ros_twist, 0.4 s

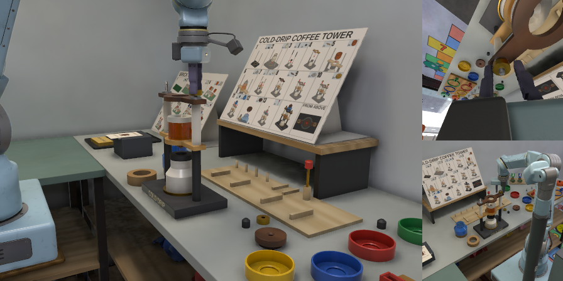R 478 -117 1084, 0 0 -100, 64 77 0, 34. Camera 115 -840 1146, 48 85 -21, 87 -49 0

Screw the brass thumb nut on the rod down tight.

twist: {linear: {x: 0.000, y: 0.000, z: 0.000}, angular: {x: 0.00, y: 0.00, z: 0.00}}
gripper: {position: 0.019}
